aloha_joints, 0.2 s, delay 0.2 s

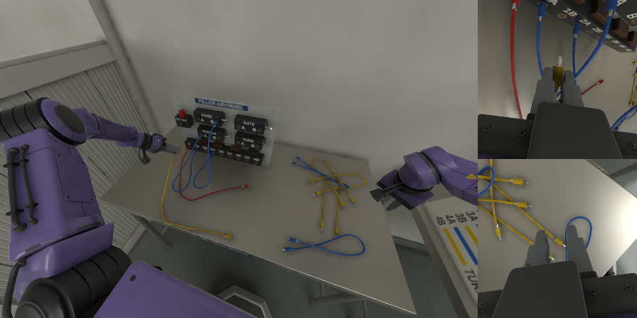R joints 135 53 39 105 71 85 -117, 534 -333 222, 19 -20 -96, -71 -70 0, 25. L joints 135 42 -22 77 63 -62 -48, 557 509 163, 54 -48 -70, 2 -82 58, 13. Torso joints 825. Base. Head 20 46. Camera 127 28 692, 65 24 -72, 34 -94 0
[2.362, 0.735, -0.383, 1.342, 1.104, -1.091, -0.842, 0.14, 2.363, 0.925, 0.688, 1.836, 1.241, 1.491, -2.049, 0.27, 0.825, 0.000, 0.000, 0.000, 0.349, 0.801]

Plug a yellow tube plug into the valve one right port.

[1.911, 0.652, -0.056, 1.041, 1.172, -0.986, -0.819, 0.00, 2.362, 0.925, 0.688, 1.836, 1.241, 1.490, -2.050, 0.27, 0.825, 0.000, 0.000, 0.000, 0.346, 0.802]
